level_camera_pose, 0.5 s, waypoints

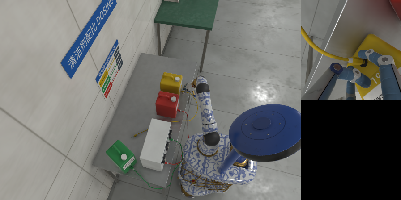R 198 1706 1134, -46 88 13, -84 -48 25, 38, tips 0 28 103, 23 13 147, -23 13 147. Base. Camera 2559, -6 85 53, 100 8 0
R549926534454588513416452525038t500500500i500500500m500500500 B500500500

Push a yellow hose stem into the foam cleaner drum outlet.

R552927533452587514417450526035t500500499i495497500m505498500
